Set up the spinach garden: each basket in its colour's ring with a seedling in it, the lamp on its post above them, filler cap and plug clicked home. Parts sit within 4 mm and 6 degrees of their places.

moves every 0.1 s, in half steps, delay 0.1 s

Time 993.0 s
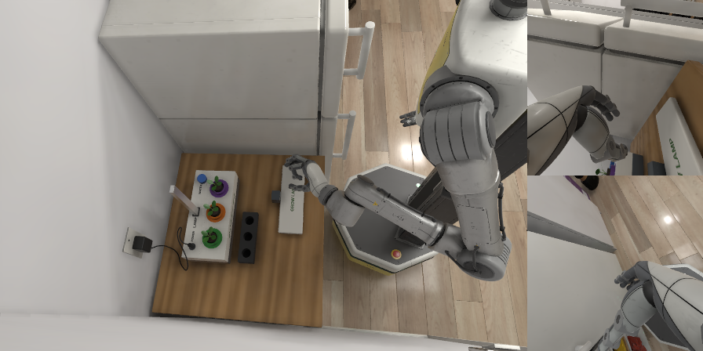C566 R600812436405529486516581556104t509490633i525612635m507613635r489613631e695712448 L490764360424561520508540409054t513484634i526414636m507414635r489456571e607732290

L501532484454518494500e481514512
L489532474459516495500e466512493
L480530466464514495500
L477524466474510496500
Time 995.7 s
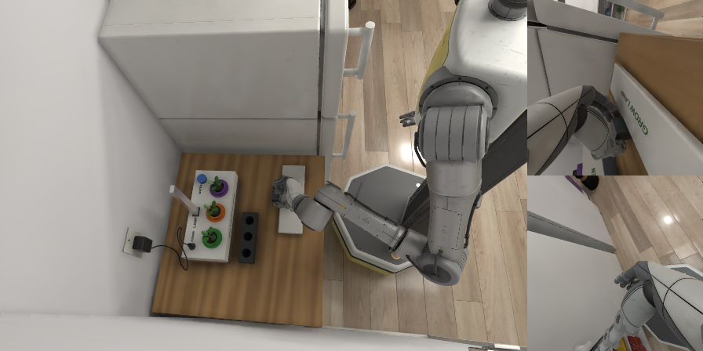C566 R600812435405529486516581556104t509490633i525612635m507613635r489613631e695712448 L476786350430571505493500400045t514478634i526418636m507417635r489456571e585738288

Lt500499500i500502500m500502500
Lt501494500i500506500m500506500
Lt501491500i500509500m500509500
Lt502490500i500511500m500510500
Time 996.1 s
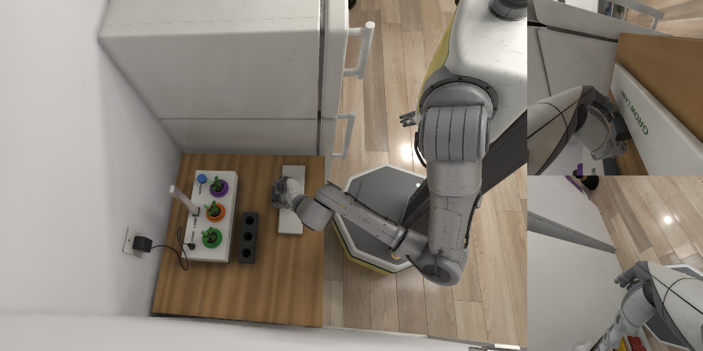C566 R600812435405529486516581556104t509490633i525612635m507613635r489613631e695712448 L476785350430571505493500400040t514477634i526421636m507421635r489456571e585738288

Lt501497500i500506500m500505500
Lt500501500i500501500m500501500
Lt501486496i499507498m499506497r500500498
Lt503471491i498513496m499512495r500500497
Lt504463486i497518494m499517493r500500497
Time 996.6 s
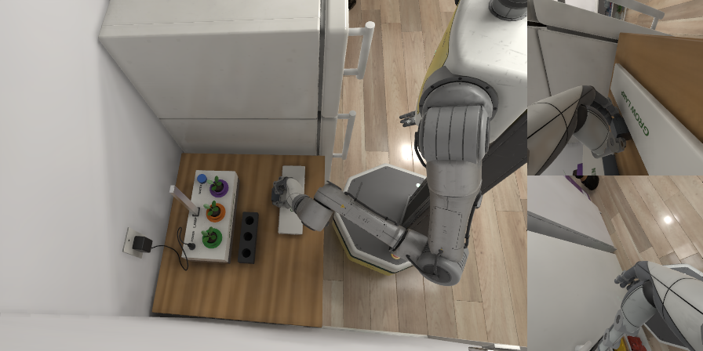C566 R600812435405529486516581556104t509490633i525612635m507613635r489613631e695712448 L476785350430571505493500400030t515473634i526427636m507427635r489456570e585738288

Lt504464486r500500497
Lt504464486i498520494m499518493r500500497
Lt504464486r500500497
Lt504464486r500499497
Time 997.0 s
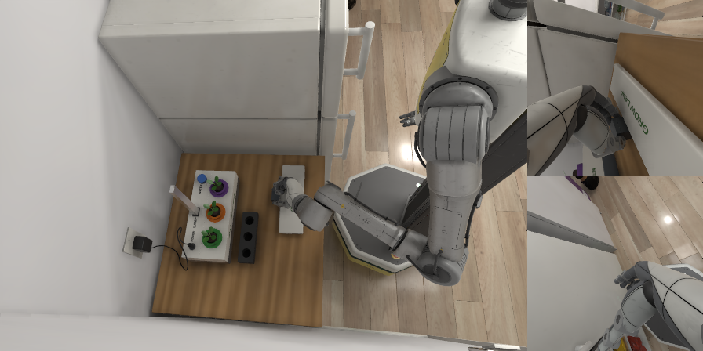C566 R600812435405529486516581556104t509490633i525612635m507613635r489613631e695712448 L476785350430571505493500400028t515471634i526427636m506427635r489456566e585738288

L500496500t503465486m500517493r500499497
L500480500t503466487i497518494m500516493r500499497
L497456500t503468488i497517494m500515494r500499497
L490430499t502470489i498516495m499514495e490498493
